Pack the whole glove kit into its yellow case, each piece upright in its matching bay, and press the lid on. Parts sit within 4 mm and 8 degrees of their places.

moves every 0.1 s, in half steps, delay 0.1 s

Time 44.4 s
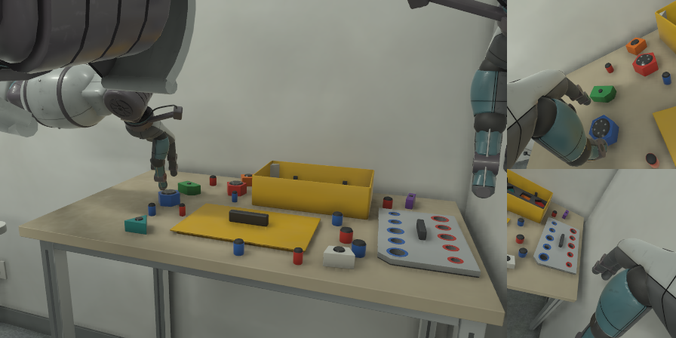C514 R573529367500600501559499581119t521486652i530630654m506630655e520390280 L448570494501600506493506400031t528464654i530370654m508457595e334521495

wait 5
Lt500504500
Lt500499500
Lt500499500
hold
hold
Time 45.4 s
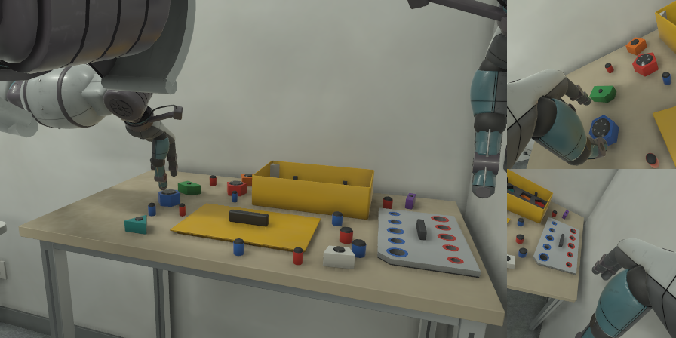C514 R573529367500600501559499581119t521486652i530630654m506630655e520390280 L448570494501600506493506400029t528463654i530370654m508457595e334521495

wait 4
L500514502t500499499i500498499
L500528502502498500500
L500540502t500498499i500499499
L500542498i500504501
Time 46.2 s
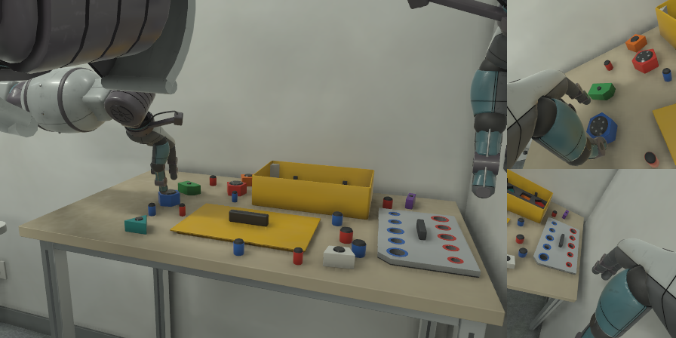C514 R573529367500600501559499581119t521486652i530630654m506630655e520390280 L447574495501600506494506400029t528462653i530369653m508457595e334522495

L500536494i500506502
L499526492i500506502
L498512494
hold
